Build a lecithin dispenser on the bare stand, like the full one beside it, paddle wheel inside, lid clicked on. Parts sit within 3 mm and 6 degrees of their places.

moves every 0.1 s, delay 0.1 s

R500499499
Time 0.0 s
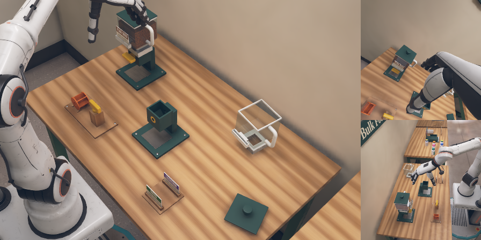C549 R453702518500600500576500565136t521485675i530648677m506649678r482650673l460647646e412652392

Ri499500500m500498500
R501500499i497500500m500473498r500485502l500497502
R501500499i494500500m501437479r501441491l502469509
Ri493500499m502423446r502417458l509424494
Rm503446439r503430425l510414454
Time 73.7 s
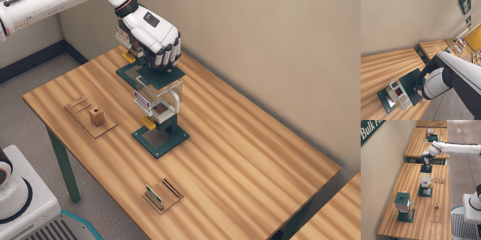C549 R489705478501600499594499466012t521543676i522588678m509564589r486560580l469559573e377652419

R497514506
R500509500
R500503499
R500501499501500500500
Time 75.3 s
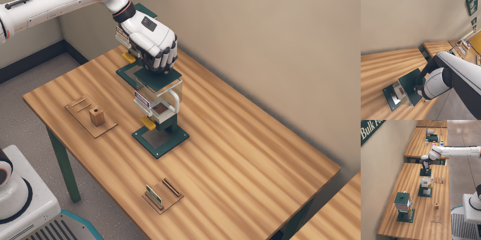C549 R488711481500600500595500469012t521543676i522588678m509564589r486560580l469559573e377651419

hold
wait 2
R500500499
R501501499501501499500
R501503500
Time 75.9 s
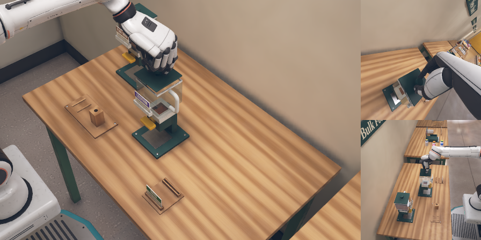C549 R488711481500600500595500469012t521543676i522588678m509564589r486560580l469559573e377651419

R501504500500501499500
R500505499
R500505499
R499505499
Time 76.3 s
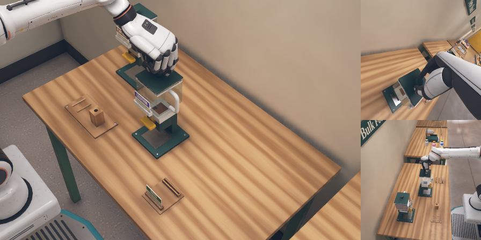C549 R488713481501600500594499467012t521543676i522588678m509564589r486560580l469559573e377651419

R499505499
R499503499
R500503499
R500499499
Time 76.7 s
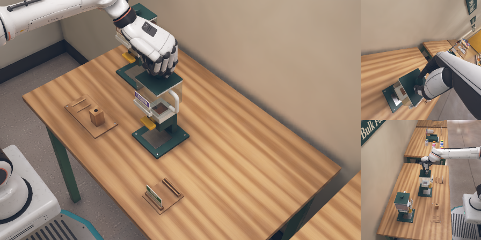C549 R488715481502600501594499467012t521543676i522588678m509564589r486560580l469559573e377651419

hold
hold
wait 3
R500502500t503519495i503483495r500501499
R500505500t504526492i504476492
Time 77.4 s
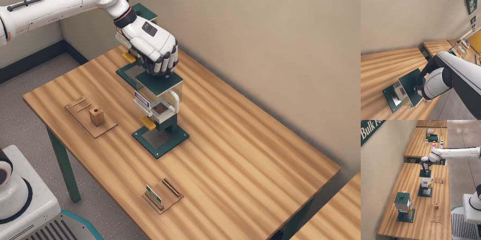C549 R488715481501600501594499467012t521543676i522588678m509564589r486560580l469559573e377651419

R499508499t504527491i504475491
R499511499t504528491
R499514499
R499517499t502526492i504473491
